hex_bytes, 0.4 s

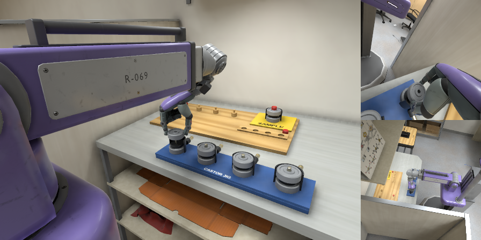R -36 279 582, 0 100 0, -99 0 11, 22, tips 15 16 122, 15 73 123, 7 32 70, -8 29 64, -17 31 57. Base. Camera 365, -3 39 92, 100 7 0

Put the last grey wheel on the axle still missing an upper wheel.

8037F5875800800800EA87F97248357EF8D1832800800800800800800800800800800800800
